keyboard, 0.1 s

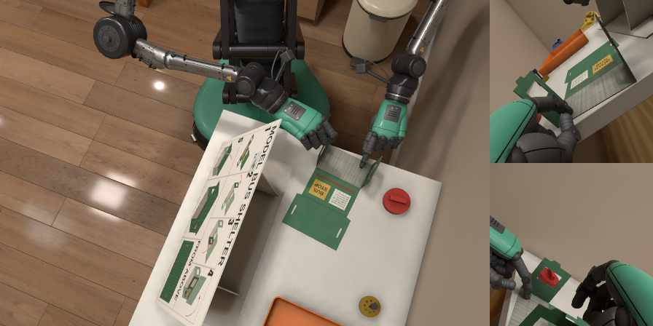R 131 961 374, 39 87 -30, 71 -49 -51, 14, tips 17 26 106, 18 67 108, 6 44 75, -10 40 66, -21 39 60. L 274 1065 388, -13 92 -37, 30 39 87, 0, tips 33 -79 94, 29 -110 121, 5 -40 64, -10 -38 59, -22 -37 55. Base. Camera 1049, -4 95 32, 100 5 0

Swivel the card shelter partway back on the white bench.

R> a1 f1 w1
